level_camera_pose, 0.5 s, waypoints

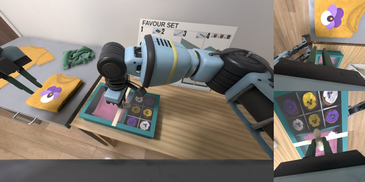R -64 365 212, -2 100 0, -27 -1 -96, 23. L -357 267 215, 15 99 -7, 43 0 90, 20. Base. Head 0 53. Camera 438, 0 80 60, 100 0 0
R484591303498600500473499404023 L411567304515599493543500590020 B500500500 E500500

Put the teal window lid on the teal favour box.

R484591303497600500473499404050 L411567304516598492543500591020
